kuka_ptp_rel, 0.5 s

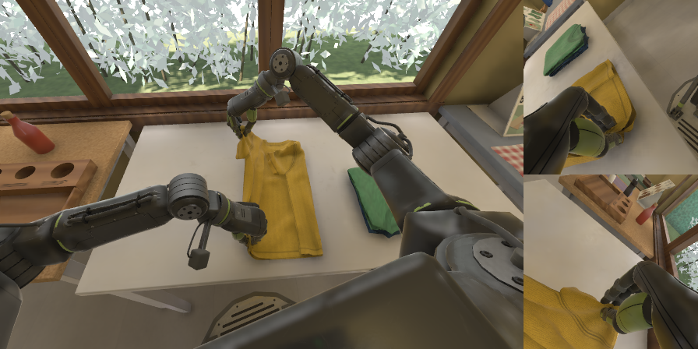R joints 62 30 -43 75 86 -81 -43, 565 -134 129, 1 8 -100, 26 96 8, 0, tips 15 37 124, 21 52 126, 3 51 125, -13 47 122, -28 49 109. L joints 65 22 -86 117 73 -62 -12, 281 -63 36, 0 4 -100, 23 97 4, 0, tips 14 -37 125, 19 -53 126, 4 -52 126, -13 -47 122, -28 -49 109. Torso joints 345. Base. Head -20 52. Camera 94 -26 546, 58 -21 -79, -34 -94 0

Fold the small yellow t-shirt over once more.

R: PTP_REL {A1 -1.12, A2 1.82, A3 1.00, A4 1.51, A5 0.55, A6 0.31, A7 0.28}
L: PTP_REL {A1 0.25, A2 -0.49, A3 0.01, A4 -0.46, A5 0.87, A6 -0.19, A7 -1.03}
L: GRIP(0.2)
